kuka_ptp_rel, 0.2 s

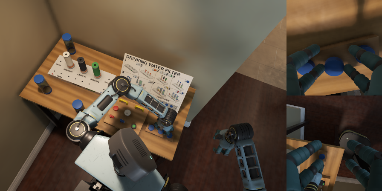R joints 122 73 -102 115 -74 102 20, 402 -313 311, 0 0 -100, -92 -38 0, 38, tips 19 -27 131, 19 28 131, -19 27 131, -19 -27 131. L joints 90 4 -115 88 -89 65 -11, 406 -45 48, 0 0 -100, -8 -100 0, 44, tips 18 30 131, 19 -30 131, -19 -24 130, -19 24 130. Torso joints 681. Base. Camera -20 -61 1322, 39 17 -91, 54 -84 8

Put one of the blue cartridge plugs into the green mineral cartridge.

R: GRIP(38.2)
L: PTP_REL {A1 3.85, A2 4.70, A3 2.05, A4 5.08, A5 2.06, A6 2.49, A7 -0.65}
